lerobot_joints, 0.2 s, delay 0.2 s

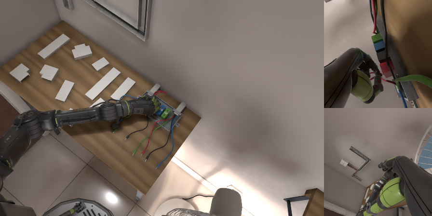R joints -6 69 40 139 -55 41 -109, 306 -169 384, -11 99 -1, 99 11 -1, 96, tips 15 -12 123, 21 106 124, 4 106 125, -13 107 122, -28 104 102. L joints 37 40 -40 86 15 -22 -38, 681 270 51, 87 38 -32, -43 90 -8, 0, tips 16 -39 107, 18 -55 110, 6 -46 62, -11 -43 56, -22 -42 51. Torso joints 400. Base. Camera 321 -88 1043, 33 27 -90, 80 -59 11
{"right_j1.pos": -6.3, "right_j2.pos": 68.7, "right_j3.pos": 39.8, "right_j4.pos": 139.1, "right_j5.pos": -55.1, "right_j6.pos": 41.0, "right_j7.pos": -108.8, "right_grip.pos": 100, "right_thumb_x.pos": 14.9, "right_thumb_y.pos": -12.0, "right_thumb_z.pos": 123.1, "right_index_x.pos": 21.1, "right_index_y.pos": 105.6, "right_index_z.pos": 124.2, "right_middle_x.pos": 3.9, "right_middle_y.pos": 106.3, "right_middle_z.pos": 125.3, "right_ring_x.pos": -12.5, "right_ring_y.pos": 106.7, "right_ring_z.pos": 121.6, "right_little_x.pos": -28.1, "right_little_y.pos": 104.4, "right_little_z.pos": 102.2, "left_j1.pos": 36.9, "left_j2.pos": 39.9, "left_j3.pos": -40.0, "left_j4.pos": 86.5, "left_j5.pos": 15.0, "left_j6.pos": -21.8, "left_j7.pos": -37.7, "left_grip.pos": 0, "left_thumb_x.pos": 16.3, "left_thumb_y.pos": -39.3, "left_thumb_z.pos": 107.1, "left_index_x.pos": 18.4, "left_index_y.pos": -55.1, "left_index_z.pos": 109.9, "left_middle_x.pos": 6.4, "left_middle_y.pos": -45.6, "left_middle_z.pos": 62.3, "left_ring_x.pos": -10.6, "left_ring_y.pos": -43.2, "left_ring_z.pos": 55.6, "left_little_x.pos": -22.4, "left_little_y.pos": -42.0, "left_little_z.pos": 50.8, "t1.pos": 399.7, "forward.pos": 0.0, "left.pos": 0.0, "turn_left.pos": 0.0}

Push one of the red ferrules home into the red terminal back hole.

{"right_j1.pos": -6.2, "right_j2.pos": 68.9, "right_j3.pos": 39.7, "right_j4.pos": 139.0, "right_j5.pos": -55.1, "right_j6.pos": 40.9, "right_j7.pos": -108.9, "right_grip.pos": 100, "right_thumb_x.pos": 14.9, "right_thumb_y.pos": -12.0, "right_thumb_z.pos": 123.1, "right_index_x.pos": 21.1, "right_index_y.pos": 105.6, "right_index_z.pos": 124.3, "right_middle_x.pos": 3.9, "right_middle_y.pos": 106.3, "right_middle_z.pos": 125.3, "right_ring_x.pos": -12.6, "right_ring_y.pos": 106.7, "right_ring_z.pos": 121.6, "right_little_x.pos": -28.2, "right_little_y.pos": 104.3, "right_little_z.pos": 102.2, "left_j1.pos": 36.3, "left_j2.pos": 39.7, "left_j3.pos": -40.2, "left_j4.pos": 86.2, "left_j5.pos": 14.9, "left_j6.pos": -21.6, "left_j7.pos": -37.6, "left_grip.pos": 0, "left_thumb_x.pos": 22.3, "left_thumb_y.pos": -66.5, "left_thumb_z.pos": 84.1, "left_index_x.pos": 25.9, "left_index_y.pos": -26.5, "left_index_z.pos": 83.4, "left_middle_x.pos": 6.4, "left_middle_y.pos": -45.6, "left_middle_z.pos": 62.4, "left_ring_x.pos": -10.8, "left_ring_y.pos": -43.5, "left_ring_z.pos": 55.2, "left_little_x.pos": -21.9, "left_little_y.pos": -41.9, "left_little_z.pos": 51.1, "t1.pos": 399.5, "forward.pos": -0.1, "left.pos": 0.0, "turn_left.pos": 0.0}
